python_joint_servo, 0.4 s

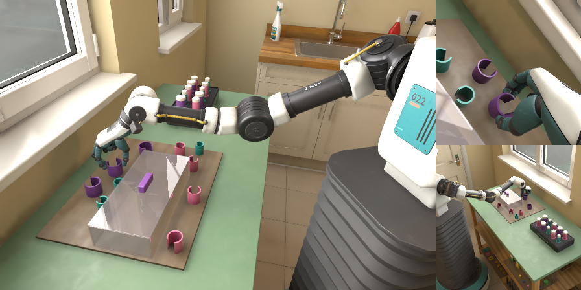R joints 52 18 48 17 -63 -9, 669 -410 60, 0 0 -100, 100 -7 0, 39, tips 15 19 124, 24 73 125, 6 73 125, -10 40 61, -20 39 55. Torso joints 378. Base. Camera 580 359 616, -25 -80 -55, -96 27 5
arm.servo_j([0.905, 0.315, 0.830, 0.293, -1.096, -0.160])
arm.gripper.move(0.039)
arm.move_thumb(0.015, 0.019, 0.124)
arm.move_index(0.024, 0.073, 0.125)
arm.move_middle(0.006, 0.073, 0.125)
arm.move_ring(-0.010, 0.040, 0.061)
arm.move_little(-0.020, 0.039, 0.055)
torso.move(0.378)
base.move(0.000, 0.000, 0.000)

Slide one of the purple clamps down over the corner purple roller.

arm.servo_j([0.770, 0.452, 1.143, 0.294, -1.280, 0.078])
arm.gripper.move(0.024)
arm.move_thumb(0.016, 0.030, 0.123)
arm.move_index(0.023, 0.066, 0.124)
arm.move_middle(0.006, 0.068, 0.123)
arm.move_ring(-0.010, 0.041, 0.057)
arm.move_little(-0.020, 0.039, 0.053)
